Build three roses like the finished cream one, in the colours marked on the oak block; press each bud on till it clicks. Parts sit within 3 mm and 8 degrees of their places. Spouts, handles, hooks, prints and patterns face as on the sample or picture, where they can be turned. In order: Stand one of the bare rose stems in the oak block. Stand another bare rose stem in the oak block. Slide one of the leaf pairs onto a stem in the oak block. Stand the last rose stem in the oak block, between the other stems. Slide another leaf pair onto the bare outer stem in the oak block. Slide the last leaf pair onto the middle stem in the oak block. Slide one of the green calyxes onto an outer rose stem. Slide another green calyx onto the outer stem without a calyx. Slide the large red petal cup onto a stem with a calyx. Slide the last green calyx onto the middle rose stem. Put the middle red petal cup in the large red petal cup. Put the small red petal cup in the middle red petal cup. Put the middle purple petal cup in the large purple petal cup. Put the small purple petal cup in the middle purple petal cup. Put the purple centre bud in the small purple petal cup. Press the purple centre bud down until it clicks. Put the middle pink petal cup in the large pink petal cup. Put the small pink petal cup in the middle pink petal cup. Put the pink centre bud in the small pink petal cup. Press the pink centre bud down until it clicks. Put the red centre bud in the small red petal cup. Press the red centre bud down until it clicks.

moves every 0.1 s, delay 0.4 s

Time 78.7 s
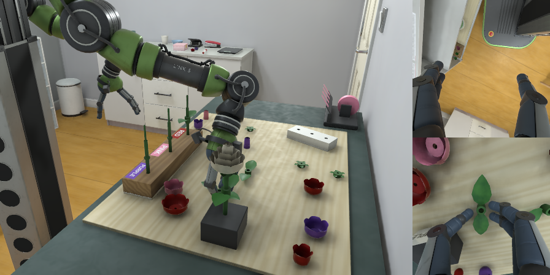C525 R508612409500600500556500583027t500477646i512521647m488521647e439522427 L417613539515599500401515502126t500575645i512426647m488426647e349515541

Rt500506500i500494500m500494500
R499500501500501500500t500506500i500494500m500494500
Rt500506499i500494499m500494499
Ri500494499m500494499
R499500500t500503499i500498499m500498499
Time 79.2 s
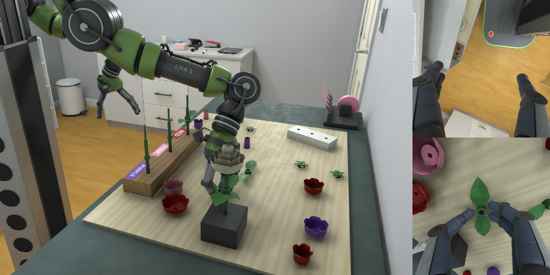C525 R508612409500600500564500577023t500479646i512519647m488519647e440521427 L417613539515599500401515502126t500575645i512426647m488426647e349515541

Rt500504498i500498499m500498499
hold
hold
R499492500500498500500t500503499i500497499
R499484500500496500500
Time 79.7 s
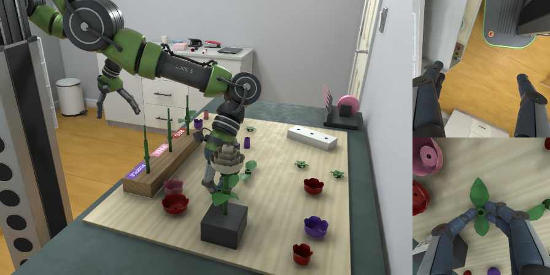C525 R508612410500600500565500576014t500483646i512515647m488515647e441521427 L417613539515599500401515502126t500575645i512426647m488426647e349515541

R499474500500489500500
R498468500500483500500
R496465501500478499500
R493464501500477500500
R490465502500476500500
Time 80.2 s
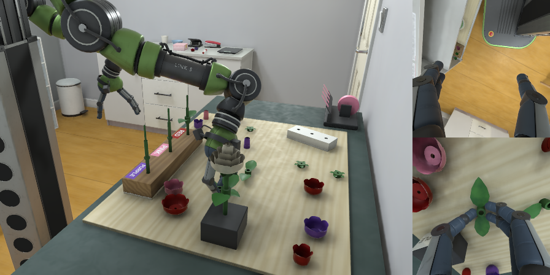C525 R508610409500600500563500578014t500484645i512515647m488515647e439522427 L417613539515599500401515502126t500575645i512426647m488426647e349515541

R487465503500476500500
R482467504500475500500
R479469504500475500500
R477471504499475500500
R476472505500475500500
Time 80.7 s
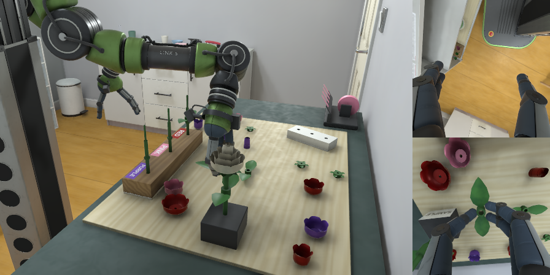C525 R506596410500600500536500593014t500484645i512515647m488515647e428526428 L417613539515599500401515502126t500575645i512426647m488426647e349515541

R474473506500476500500
R473474506500476500500
R472476506500476500500
R471477506500475500500
R471478506500475500500
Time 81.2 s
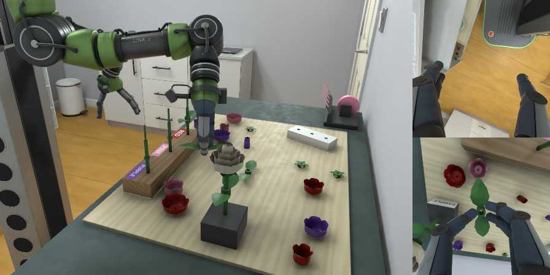C525 R497583412500600500502500600014t500484645i512515647m488515647e413529429 L417613539515599500401515502126t500575645i512426647m488426647e349515541

R470478506500475500500
R469479506500476500500
R469480507500476500500
R469481507500476500500
R468482507500475500500
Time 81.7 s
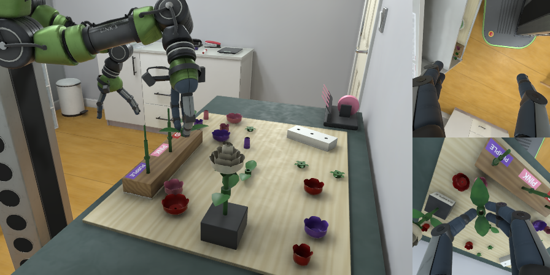C525 R486574414500600500467500594014t500484645i512515647m488515647e397530429 L417613539515599500401515502126t500575645i512426647m488426647e349515541

R468483507500475500500
R467484507500476500500
R467486507500476500500
R466488507500476500500
R466492508501476500500
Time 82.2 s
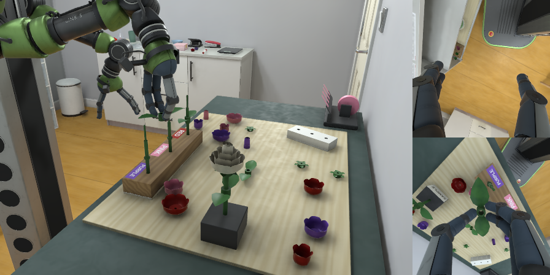C525 R473566417500600500437500577014t500484645i512515647m488515647e380529428 L417613539515599500401515502126t500575645i512426647m488426647e349515541

R467496507501477500500
R474502506501481500500
R483507504500485500500
R492507502
hold
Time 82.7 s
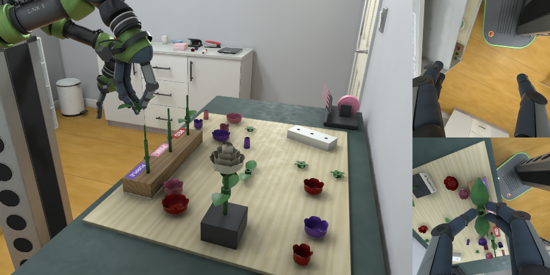C525 R460561420500600500414500551014t500484645i512515647m488515647e362523428 L417613539515599500401515502126t500575645i512426647m488426647e349515541

hold
hold
hold
hold
hold
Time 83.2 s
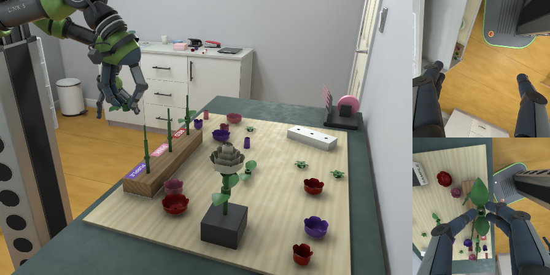C525 R454562422500600500407500537014t500484645i512515647m488515647e352518430 L417613539515599500401515502126t500575645i512426647m488426647e349515541

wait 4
R501501500
R502501500
hold
hold
hold
R503503499
R508505497
R516508494500499500500
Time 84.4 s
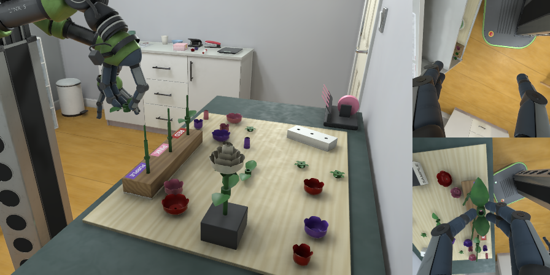C525 R454563422500600500407500537014t500484645i512515647m488515647e353518430 L417613539515599500401515502126t500575645i512426647m488426647e349515541

R523509491
R525511490
R523510491
R515510494
R507510497500499499500
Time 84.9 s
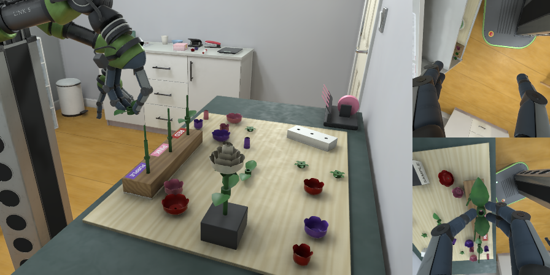C525 R457565421500600500407500536014t500484645i512515647m488515647e355519431 L416613539515599500401515502126t500575645i512426647m488426647e349515541

R502509499t500502500i500496499m500497499
R500510500
R500513500500499500500
R500517500
R500521500500498500500
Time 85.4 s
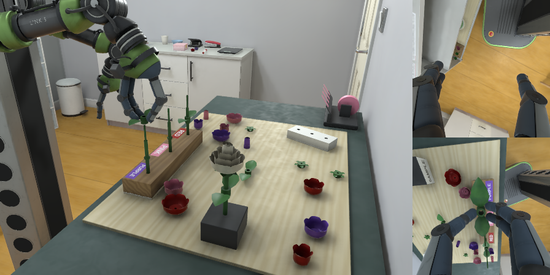C525 R464569418500600500407500535014t500484645i512515647m488515647e363523433 L417613539515599500401515502126t500575645i512426647m488426647e349515541

R500522500
R499519500
R499515500
R500513500500500500500
R500515500
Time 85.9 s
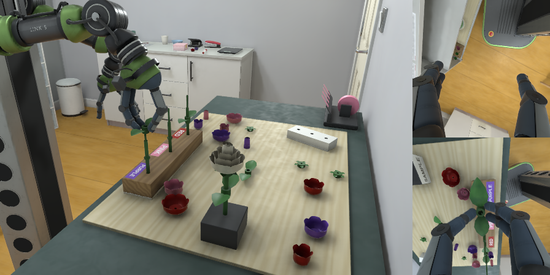C525 R464575418500600500406500534014t500483646i512514647m488514647e362523433 L417613539515599500401515502126t500575645i512426647m488426647e349515541

R500521501
R500525501
R500524501
R500519500
R500512500
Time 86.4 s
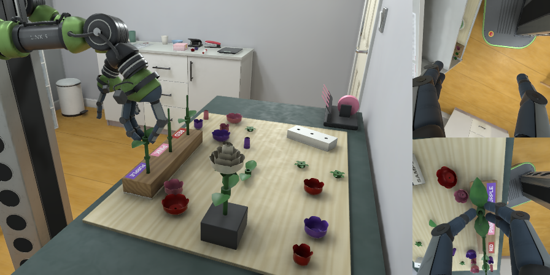C525 R464582418500600500406500533014t500483646i512514647m488514647e362523433 L417613539515599500401515502126t500575645i512426647m488426647e349515541

hold
hold
hold
hold
Rt500502500i500499500m500499500
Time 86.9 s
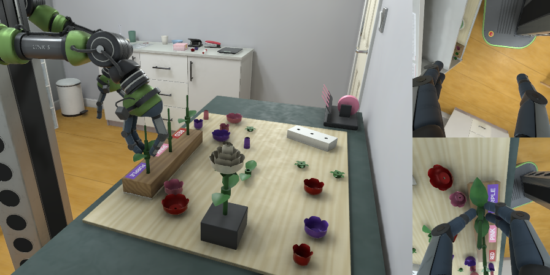C525 R464590418500600500406500533014t500483646i512514647m488514646e363523433 L417613539515599500401515502126t500575645i512426647m488426647e349515541

Rt500499500i500499500m500499500
Rt500498500i500501500m500502500
Rt500497500i500503500m500503500
Rt500496500i500505500m500505500
Rt500496500i500506500m500505500
hold
Rt500499499
hold
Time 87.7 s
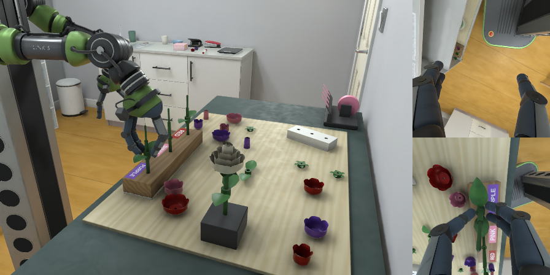C525 R464590418500600500406500533018t500481646i512516647m488516647e363523433 L417613539515599500401515502126t500575645i512426647m488426647e349515541

hold
R499500500t500497500i500504500m500504500
R499499501
R498495501
R499489501
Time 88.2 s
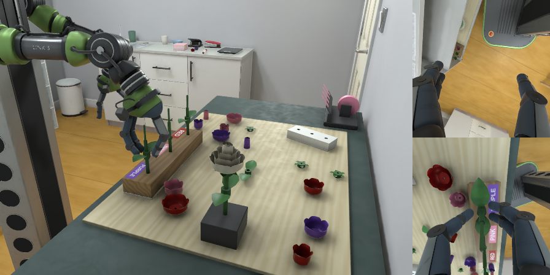C525 R464590418500600500406500533026t500478645i512521647m488521647e363523433 L417613539515599500401515502126t500575645i512426647m488426647e349515541

R499479500t500503499i500497499m500497499
R500468500
R503457501t500501500i500499500m500499500
R510448502t500501500i500499500m500499500
R523450505t500499500i500501500m500501500
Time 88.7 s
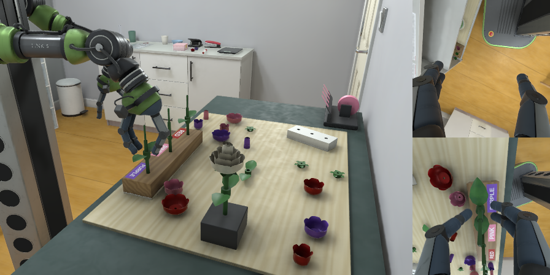C525 R464588418500600500406500533032t500475646i512524647m488524647e362523433 L417613539515599500401515502126t500575645i512426647m488426647e349515541

R539461509t500502500i500498500m500499500
R552479513
R560497515500501500500
R563512516500502500500t500499500i500500501
R562522516500503500500i500501500
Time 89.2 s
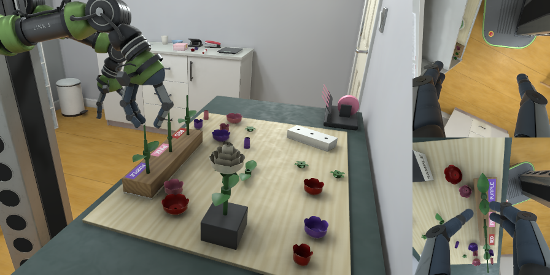C525 R468570419501600500406501533028t500477645i512522646m488522646e364524432 L416613539515599500401515502126t500575645i512426647m488426647e349515541

R560528515500503500500
R558532515500503500500
R556536514500503499500
R553539514500503499500
R551541513500503499500
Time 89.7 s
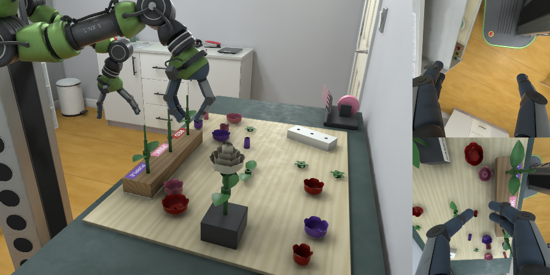C525 R492572425500600500406500535027t500478645i512521647m488521646e388530429 L417613539515599500401515502126t500575645i512426647m488426647e349515541

R548543512500503499500
R542542511
R534539509501502499500
R524533506501502499500
R515525504
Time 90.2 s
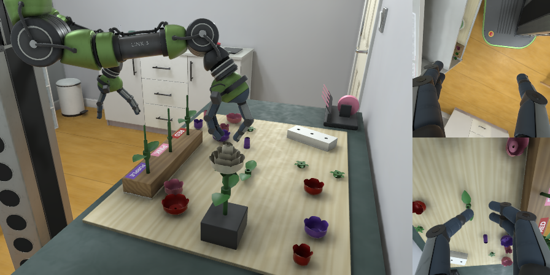C525 R515588430499600500408500540027t500477645i512522646m488521646e411530430 L417613539515599500401515502126t500575645i512426647m488426647e349515541

R507516502500501499500
R502508501
hold
hold
R499500500
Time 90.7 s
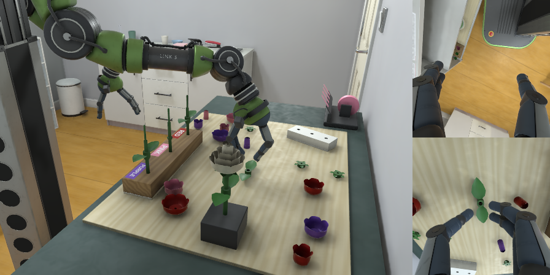C525 R527602433500600500409500542027t500477645i512522646m488521646e427526432 L417613539515599500401515502126t500575645i512426647m488426647e349515541

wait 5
R498499499
hold
hold
hold
R499501500
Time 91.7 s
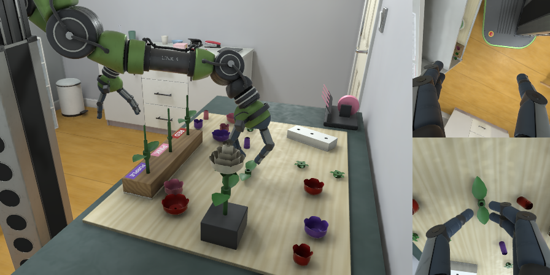C525 R528604434500600500409500542027t500477645i512522646m488521646e428526432 L417613539515599500401515502126t500575645i512426647m488426647e349515541

R499504500500499500500
R499510500500497500500
R498515499500496500500
R498518499500496500500
R498518499
R499514500
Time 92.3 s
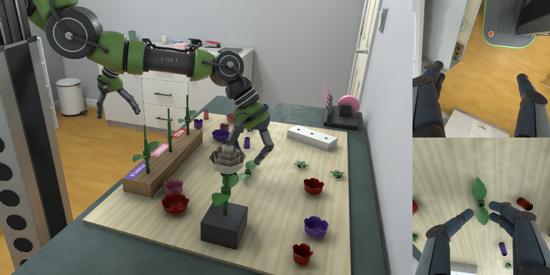C525 R527604433500600500409500542027t500477645i512522646m488521646e428526432 L417613539515599500401515502126t500575645i512426647m488426647e349515541

R499510500t500503500i500496500m500497500
R499506500t500504500m500496500
R499503500i500496500
Rt500504500i500496500m500496500
Rt500504500i500496500m500496500
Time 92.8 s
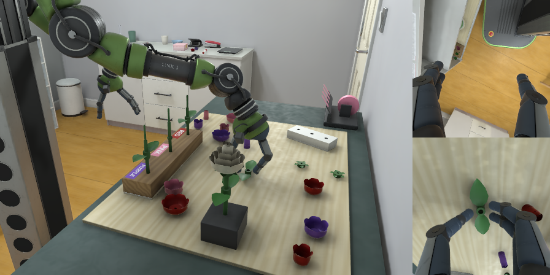C525 R527611433500600500408500538027t500477645i512522646m488521646e430525432 L417613539515599500401515502126t500575645i512426647m488426647e349515541

Rt500504500i500496500m500496500
Rt500499500i500495500m500496500
Rt500501499i500499499m500499499
Rt500503499
R499497500i500500499
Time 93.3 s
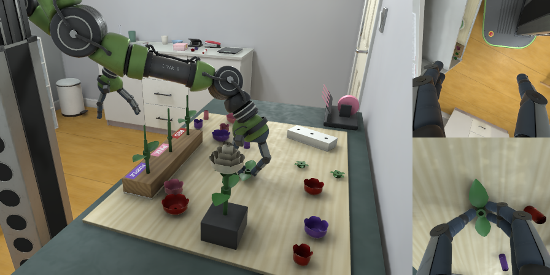C525 R527613433500600500408500538016t500483645i512516647m488516646e431525432 L417613539515599500401515502126t500575645i512426647m488426647e349515541

R499491500i500499500m500499500
R497482500i500498500m500498500
R494471501
R486461503
R476453506
